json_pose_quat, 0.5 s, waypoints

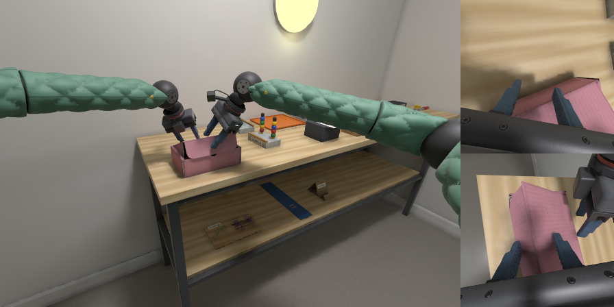R 856 -46 112, 17 55 -82, 86 32 39, 53. L 972 30 70, 35 -31 -88, -13 -95 28, 52. Base. Head -8 24. Camera 155 -14 385, 90 -12 -42, -14 -99 0
{"right": {"position": [0.856, -0.046, 0.112], "rotation": [0.076, -0.504, -0.810, -0.289], "gripper": 0.053}, "left": {"position": [0.972, 0.030, 0.070], "rotation": [0.153, 0.970, -0.037, 0.185], "gripper": 0.052}, "base": [0.000, 0.000, 0.000], "head": [-0.138, 0.427]}

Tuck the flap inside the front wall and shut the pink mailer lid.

{"right": {"position": [0.864, -0.042, 0.107], "rotation": [0.079, -0.504, -0.809, -0.290], "gripper": 0.052}, "left": {"position": [0.971, 0.030, 0.070], "rotation": [0.154, 0.970, -0.039, 0.185], "gripper": 0.055}}
